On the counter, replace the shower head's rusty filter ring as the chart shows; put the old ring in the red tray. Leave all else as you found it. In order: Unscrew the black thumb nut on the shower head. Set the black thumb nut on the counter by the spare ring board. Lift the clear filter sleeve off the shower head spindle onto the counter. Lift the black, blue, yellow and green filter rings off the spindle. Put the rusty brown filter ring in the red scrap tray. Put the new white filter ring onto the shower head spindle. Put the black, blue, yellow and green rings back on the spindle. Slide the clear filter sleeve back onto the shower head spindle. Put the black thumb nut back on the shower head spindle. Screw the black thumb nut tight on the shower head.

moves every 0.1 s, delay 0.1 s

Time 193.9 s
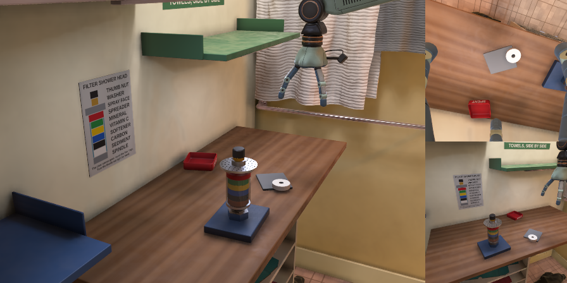C519 R571574570500600501434501425142t500418647i571541647m429541647e644497525

hold
R500500495
R500501488500501500500
R499502478500503500500
R499503467500504500500
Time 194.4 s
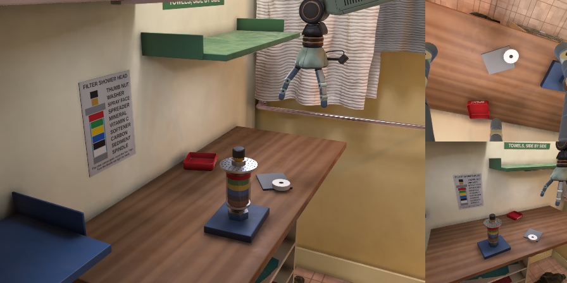C519 R571574565500600501432501426142t500418647i571541647m429541647e645496523

R498504459500504500500
R498504453499505500500
R498504451499505500500
R497504450499505500500
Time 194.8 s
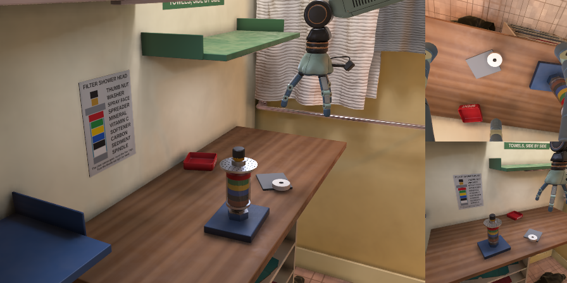C519 R570576546500600501427500431142t500418647i571541647m429541647e650494518

R498503453499505500500
R499502458499505500500
R500501468499504500500
R500501477
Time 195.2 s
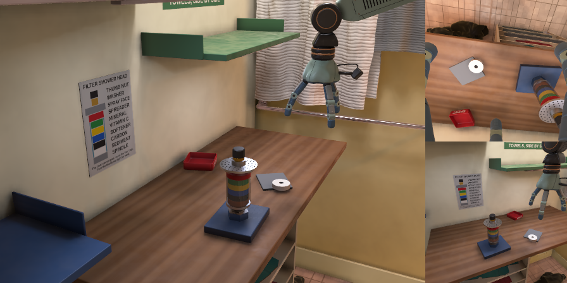C519 R569577528500600501423500437142t500418647i571541647m429541647e653493516

R500501487499501500500
hold
hold
hold
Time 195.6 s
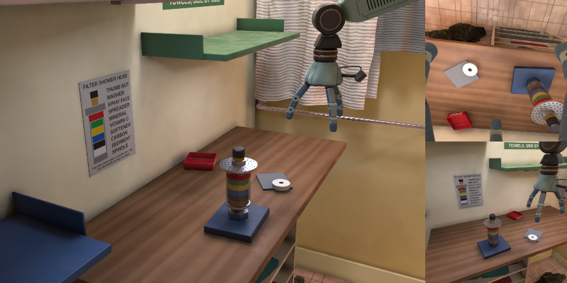C519 R569577524500600500422500437142t500418647i571541647m429541647e653493515

B504502506
B514508520
B527515538
B537521552
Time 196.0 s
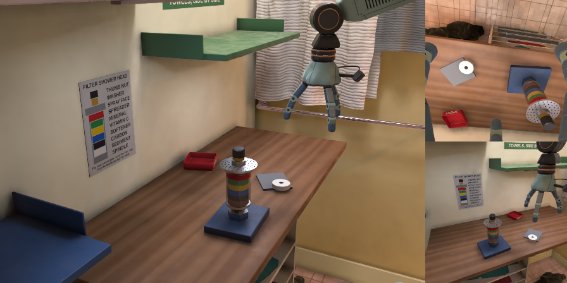C519 R563577520499600500426499433142t500418647i571541647m429541647e646493516

B542524559
B540523556
B531518545
B518511527
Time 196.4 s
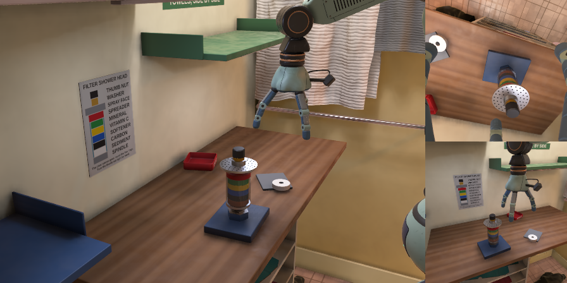C519 R542578506500600500438500422142t500418647i571541647m429541647e627493515

hold
hold
hold
hold
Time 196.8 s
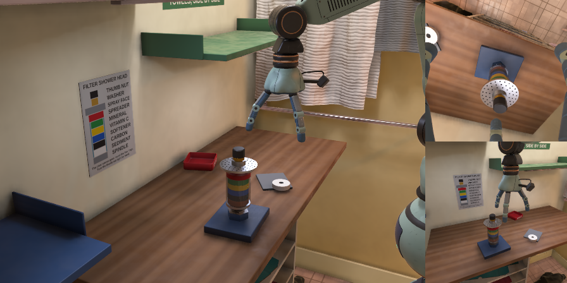C519 R542577504499600500439500421142t500418647i571541647m429541647e625493515

hold
hold
hold
R497500500500503500500t500509500i492495500m508495500
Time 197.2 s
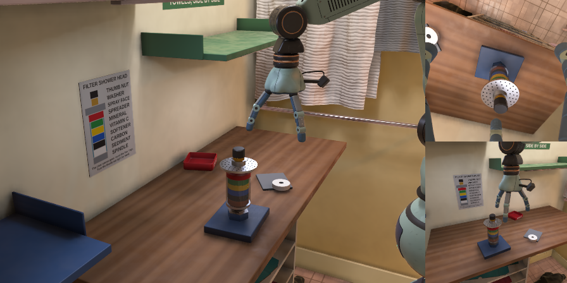C519 R542577504500600500439500421142t500418647i571541647m429541647e625493515

R492501500500506500500t500512500i490494500m510494500
R486503501500510500500t500511500i491495500m509495500
R482503501500513500500t500508499i491495499m509495499
R479503501500515500500t500506500i491495500m509495500
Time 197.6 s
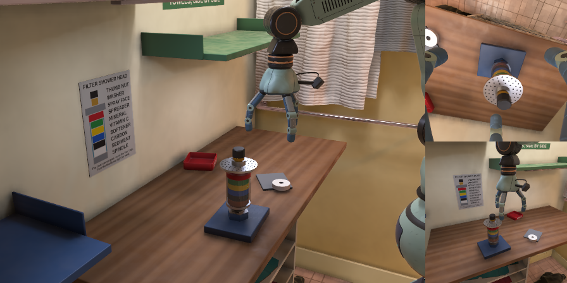C519 R536578505500600500428500430119t500432647i559534647m441534647e620494514

R476504501500517500500t500505500i492495500m508495500
R476504501500517500500t500506500i496498500m504498500
R476504501500517500500t500503500i499500500m501500500
R476503501500518500500t500506501i487493500m513493500
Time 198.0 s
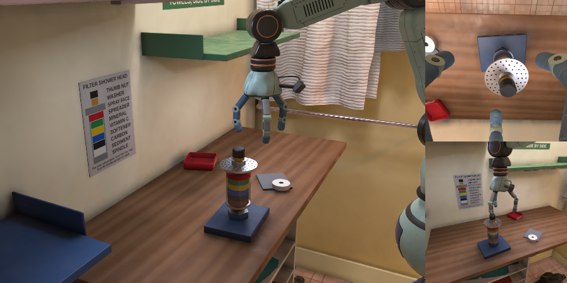C519 R526579505500600500413500450104t500439647i552530647m448530647e610498514

R476503501500517500500t500501500i499499500m501499500
R478503501500515500500t500503500i496497500m504497500
R481503501501514501500t500501499i505503499m495503499
R486502501501511501500
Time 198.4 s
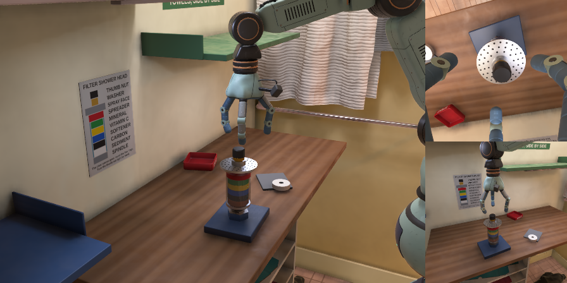C519 R517581505500600500405500470095t500442647i547527647m453527647e603501513

R491501500500507500500i503502500m497502500
R496501500
hold
R500500500
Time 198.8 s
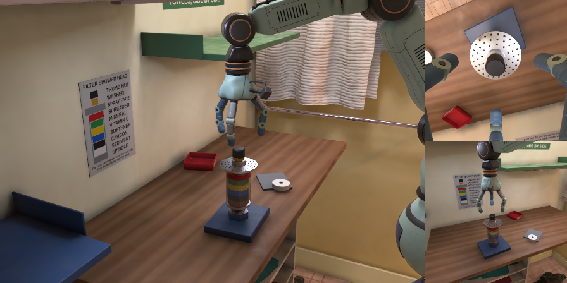C519 R514581506500600500402500479100t500442646i550529647m450529647e599504513

hold
R500500500500502500500t500507500i495497500m505497500
R500500500500514500500t500513500i490494500m510494500
R500500500500527500500i490494500m510494500
R500500500500540500500t500508500i490494500m510494500
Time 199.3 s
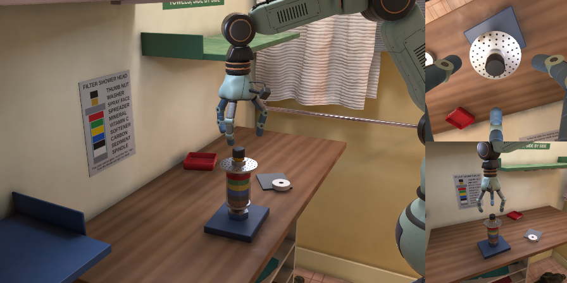C519 R514581506500600500400500493084t500452646i544525647m456525647e599504513

R501500500500550500500t500511500i490494500m510494500
R501500500500553500500t500511500i489494500m511494500
R500500501500553500500t500511500i490494500m510494500
R500500501500554500500t500508498i488493497m512493497
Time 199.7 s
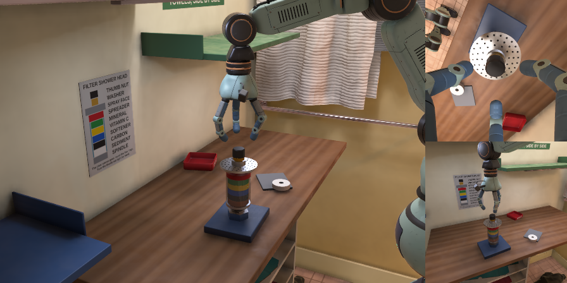C519 R514581505500600500415500553060t500463646i533519647m467519647e599503513

R500500500500554499500t500503500i497498500m503498500
R500500500500554499500t500510497i487493495m513493495
R500500500500554500500t500498501i501501501m499501501
R501500500500555500500t500498501i504502501m496502501
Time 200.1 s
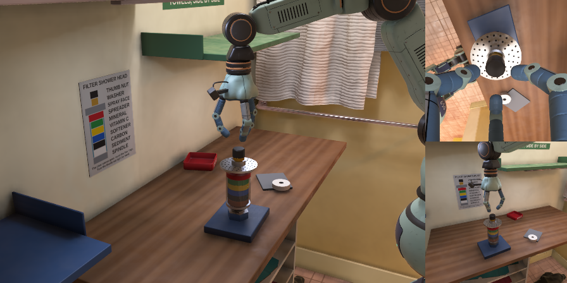C519 R514581506500600499480501598039t500471645i523513645m477513645e599504513

R501500500500555500500
R500500500500554500500
R500500500500550500500
R500500500500532499500
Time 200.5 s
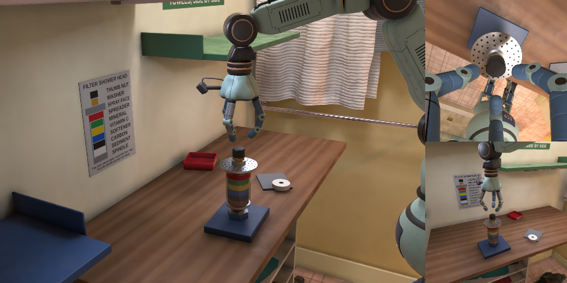C519 R514581506499600499565501576045t500469646i527515646m473515646e600503513

hold
R499500500500502500500
hold
hold
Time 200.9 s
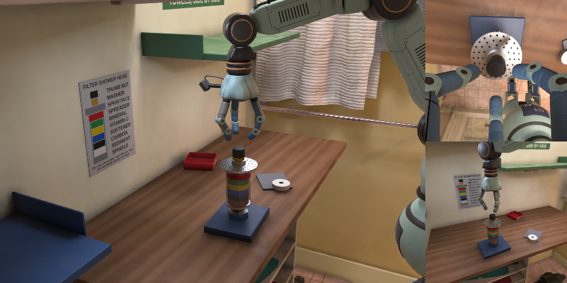C519 R514581506499600499579501562046t500469646i527515646m473515646e600503513

R501501500500502500500
R501503500501505500500t500505499i494497498m506497498
R500506500501508500500t500500501i499500500m501500500
R500508500500511500500t500506498i492495497m508495497
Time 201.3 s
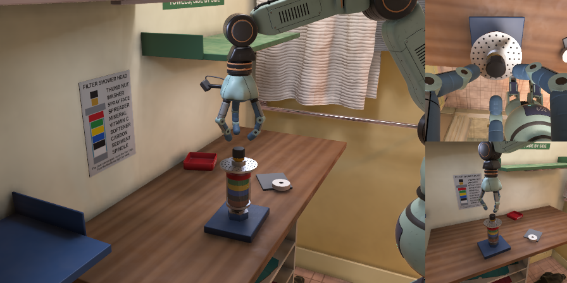C519 R514582506499600500582501558041t500472646i524514645m475514645e600503513

R500509500500512499500t500498500i502501501m498501501
R501509500500511499500
R500509499500509500500t500497501
R500509500500507500500
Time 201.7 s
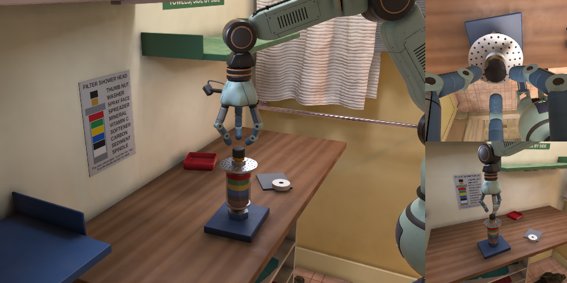C519 R515586506500600500590500543042t500471646i525514646m475514646e599504513

R500510500500506500500
R501511500500505500500
R500510500500505500500
R500508500500504500500
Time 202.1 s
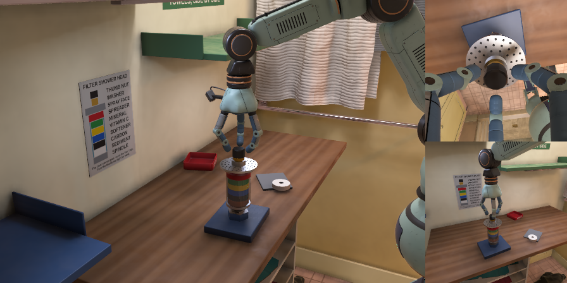C519 R515590506500600500594500535043t500470646i526515646m474515646e597505513

R500505500
hold
hold
hold
Rt500511500i490495500m510495500
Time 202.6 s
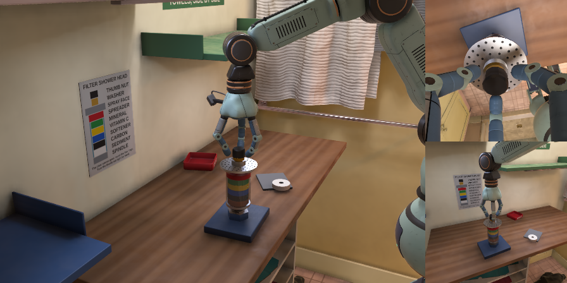C519 R515592506500600500595500533043t500470646i526515646m474515646e597505513

hold
Rt500503500i498499500m502499500
Rt500503498i496497498m504497498
Rt500509495i489493493m512493493
Rt500515492i482489489m519489489
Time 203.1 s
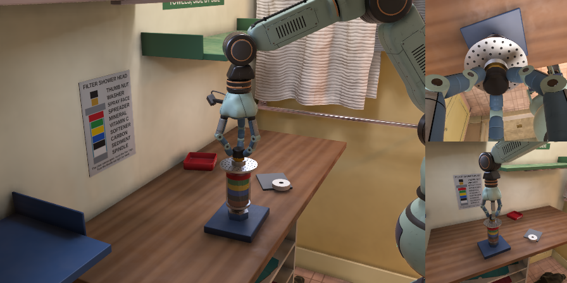C519 R514592506500600500595500533028t500477646i519511646m481511646e597505513

Rt500515493i483491491m517490490
R500499500500499500500t500514494i484491492
R501499500500497500500t500513494
R501500500500493500500
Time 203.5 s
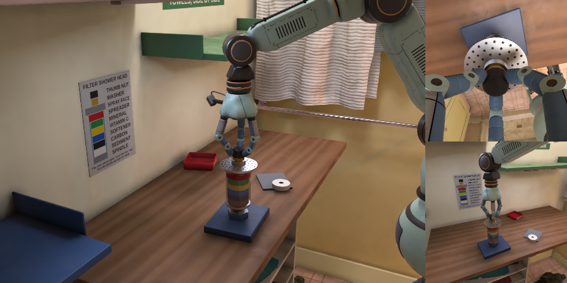C519 R514592506500600500594500534025t500479645i517510645m482510645e597505513

R500501500500487500500m517491491
R500501500500479500500
R500501500500468500500
R500501500500457500500i487488492m519494491
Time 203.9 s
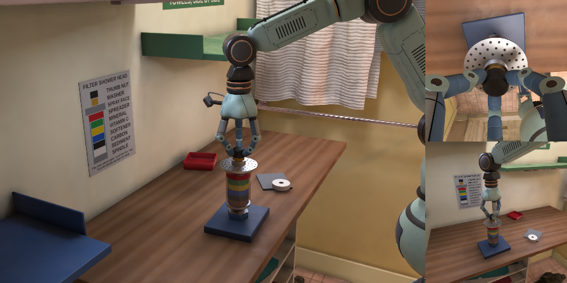C519 R514592506500600500583500556025t500479645i515512645m480508645e597505513

R500501500500449500500
R500501500500448500500
R500501500499447500500i488487492m519496491
R500500500499447500500
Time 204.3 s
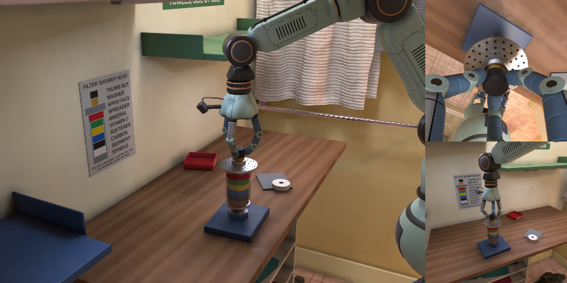C519 R514592506500600501533499595025t500479645i516511645m481508645e597505512

R499500500500447501500
R499500500500447501500
R499499500500448500500
R499499500500448500500i486487491m518495492
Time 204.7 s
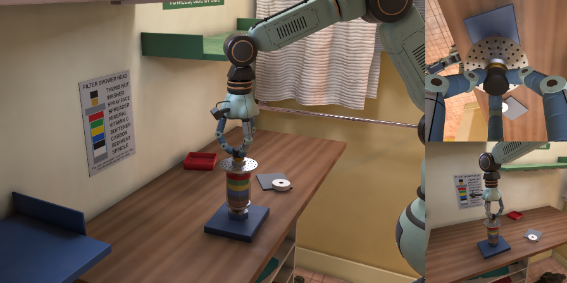C519 R514592506499600500447499585025t500479645i517511645m482509645e597505513

R499499499499448500500
R499499499499447500500
R499499499500447500500
R500499499500447500500
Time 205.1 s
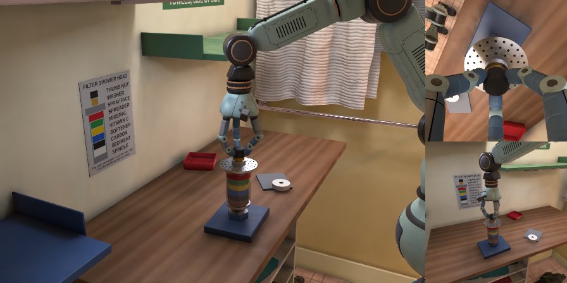C519 R514592506500600500405500532025t500479645i518510645m483509645e597505513

R500499499500446500500
R500499499500447500500
R500499499499447500500
R501499499499447500500
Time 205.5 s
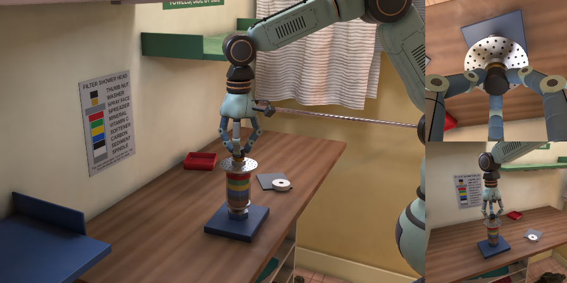C519 R514592506500600500415500447025t500479645i518510645m483509645e597505513

R501499499500447501500
R501499499500448501500
R501499499500447500500
R501499500500447500500
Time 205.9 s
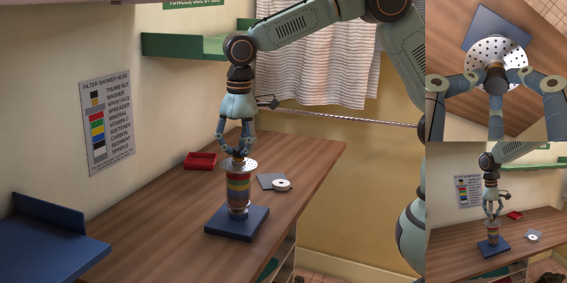C519 R514592505500600500478500403025t500479645i518510645m483510645e597505513

R501499500500447500500
R502499500500447500500
R502499500500447500500i485486491m517495492
R501499501500448500500
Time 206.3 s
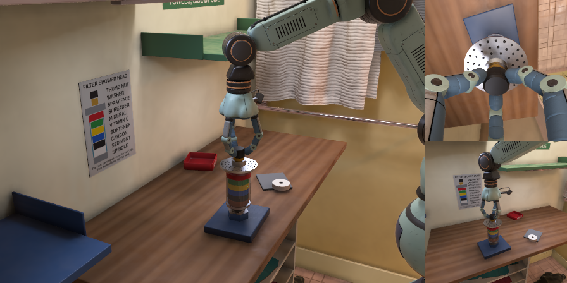C519 R514592505500600500554500416025t500479645i518510645m483510645e597505512

R501499501500447500500
R501499501499447500500
R501499501499458500500
R501499501500480500500
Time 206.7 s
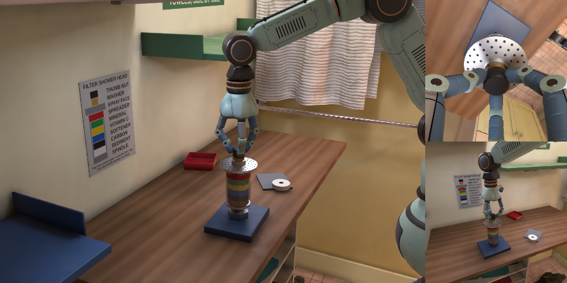C519 R514592505500600500597500477025t500479645i518510645m483510645e597505513

hold
hold
Rt500510496i488490493m512496494
R501499502500503500500t500503499i496496498m504499498
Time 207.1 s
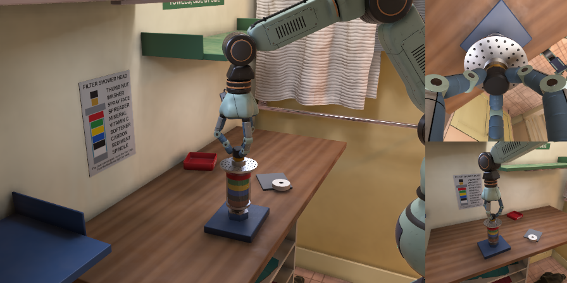C519 R514592505500600500599500487025t500479645i518510645m483510645e597505512

R501499502500506500500t500499500i501500500m499501500
R500499501500512500500t500497500i503502500m498502500
R500499501500529500500t500496500i504503500m497502500
R500500501500546500500
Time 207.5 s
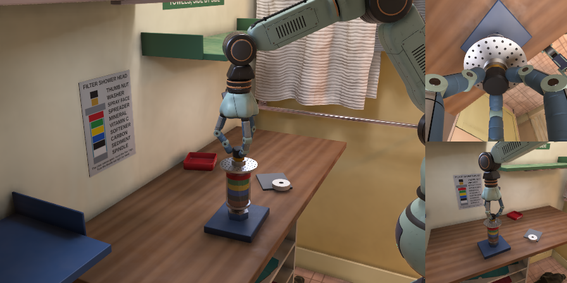C519 R515592506500600500596500473031t500476646i520511645m481512645e597505513

R500500500500553500500m498501500
R500500500500555500500
R500500500500554500500
R500500500500554499500t500499500i502501500m497501500
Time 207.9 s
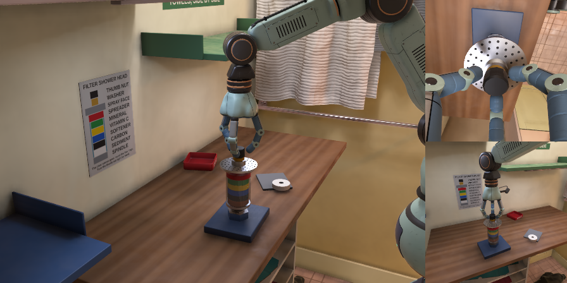C519 R515592506500600500549500413036t500473646i523513645m478513645e598505513

R500500500500555499500t500498501i502501501m497501501
R500500500501555499500i502502501m497501501
R500500500501554500500t500498501m498501501
R500500500500555500500t500499500
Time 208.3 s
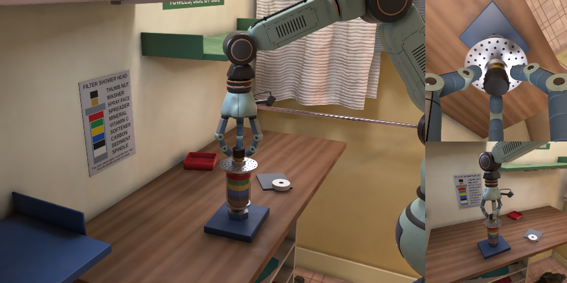C519 R515592506500600500470500405041t500471647i525514646m476514646e597505513

R500500500500555500500
R500500500500555500500i501500500
R500500500500555500500
R500500500500555499500
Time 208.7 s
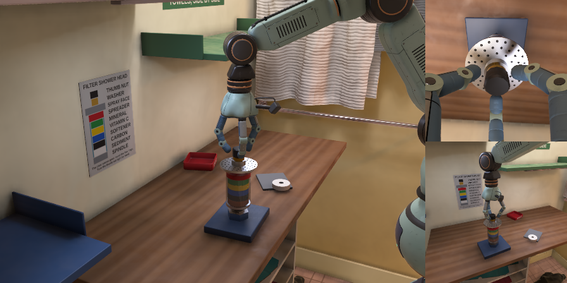C519 R515592506499600500410499457043t500470647i525515646m475515647e598504513

R500500500500555499500
R499500500500555500500
R500500500500554500500
R500500500500555500500
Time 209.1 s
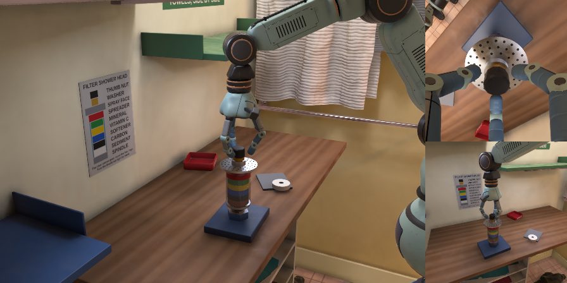C519 R514592506500600500407500537043t500470647i526515646m475515647e597505513

R500500500500555500500
R500500500500555500500
R500500500500555500500
R500500500500555499500
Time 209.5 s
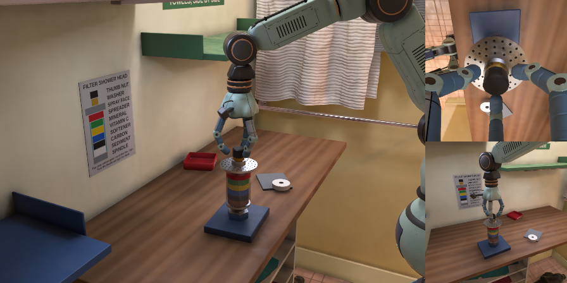C519 R514592506499600500464500593043t500470647i526515646m475515647e598505513

R500500500500554499500
R500500500501554500500
R500500500501554500500
R500500500500555500500
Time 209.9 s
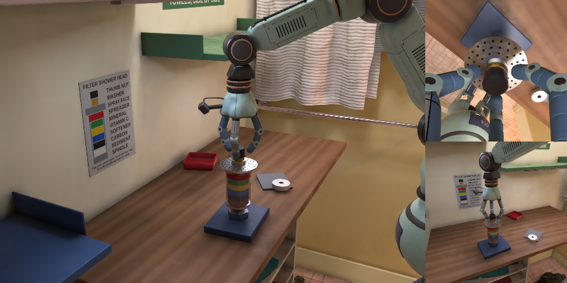C519 R514592506500600500543500590043t500470647i526515646m475515647e597505513

R500500500500555500500
R500500500500552500500
R500500500500532500500
R500500500500511500500
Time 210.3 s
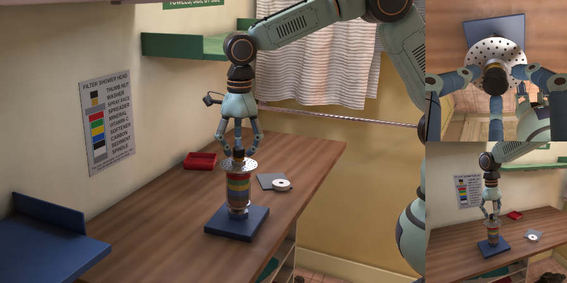C519 R514592506499600500593501536043t500470647i526515646m475515647e597505513

hold
hold
R500500500500499499500t500506500i495497500m505497500
R500500500500498499500t500512500i490494500m510494500
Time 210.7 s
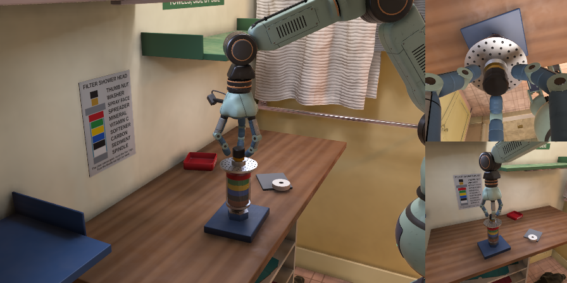C519 R514592506500600500595500532041t500472647i525514646m476514647e597505513

R500500500500497500500t500504500i497499500m502499500
R500500500500497501500t500505498i493496497m507496497
R500500500500495500500t500510495i487493494m514492493
R500500500500489500500t500516493i480489490m521488489
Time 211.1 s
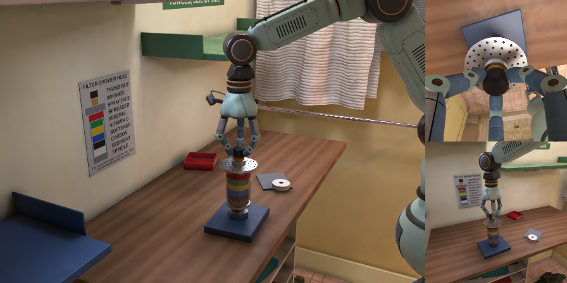C519 R514592506500600500593500536028t500478646i519511646m481511646e597505513

R500499500500472500500i482490490
R500499500500455500500t500512495i486491493m516491492
R500499500500447500500t500510495i488492494m514493493
R500499500500446501500t500512495i486491493m516491492
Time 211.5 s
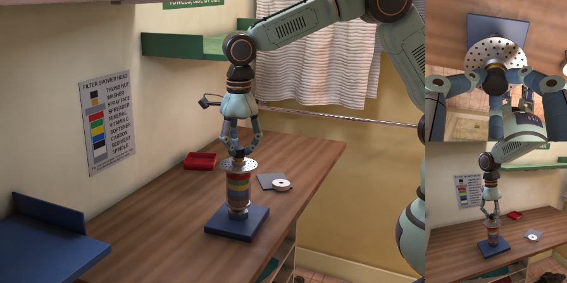C519 R514592506500600501557500582025t500479646i518510645m482510646e597505513

R500499500499446501500t500514493i484490491m518490490
R500499500499446500500i483490491m519490490
R500499500500446500500
R500499500500445500500
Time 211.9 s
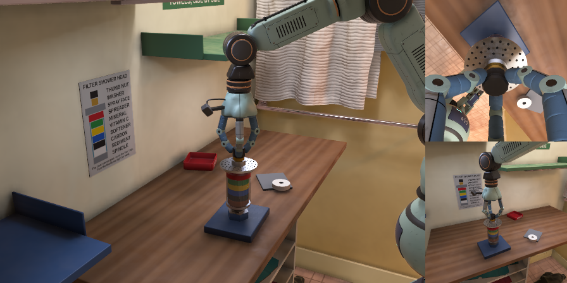C519 R514592506499600500479500598025t500479646i518510645m482510646e597505513

R500499500500445500500
R500499500500445500500
R501499500500446500500
R501499500499446500500
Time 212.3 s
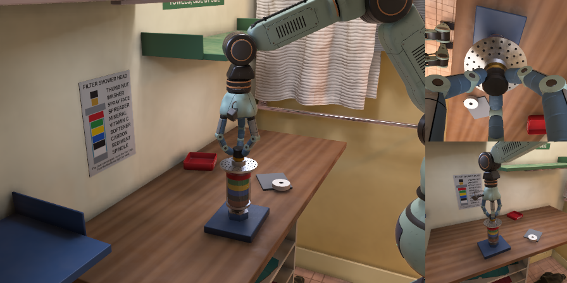C519 R514592505500600500415499552025t500479646i518510645m482510646e597505513

R500499500499445500500
R500499500500445500500
R500499500500445500500
R500499501500445500500
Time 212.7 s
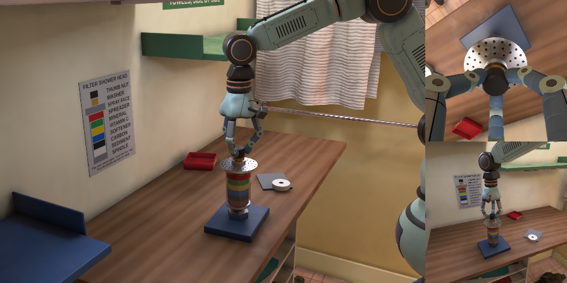C519 R514592505500600500404500472025t500479646i518510645m482510646e597505513

R500499501499446500500
R500499500499445500500
R500499500500446501500
R500499501500445501500
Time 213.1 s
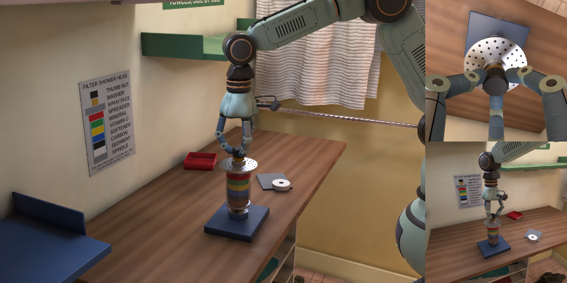C519 R514592505500600500454500411025t500479646i518510646m483510646e597505513

R500499501500445500500
R500499500500446500500t500514494i482489490m517489490
R500499500500445500500
R500499500500445501500
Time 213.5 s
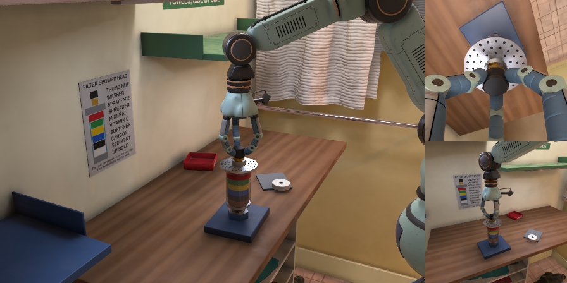C519 R515592505500600500533500406025t500479646i518510646m482510646e597505513

R500499500500445501500
R500499501500446500500
R499499500500446500500
R499499500500450500500
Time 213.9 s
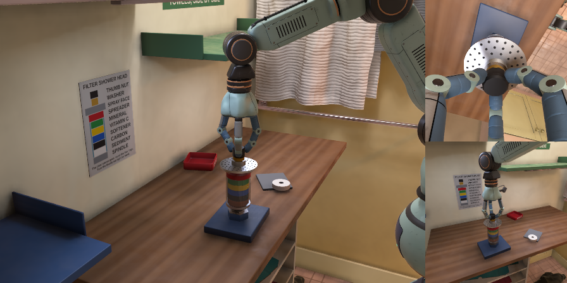C519 R515592506500600500591500460025t500480646i518510646m482510646e597505513

R500499500500468500500
R500499500500488500500
Rt500512495i486491492m515491492
Rt500509496i489493494m512492494
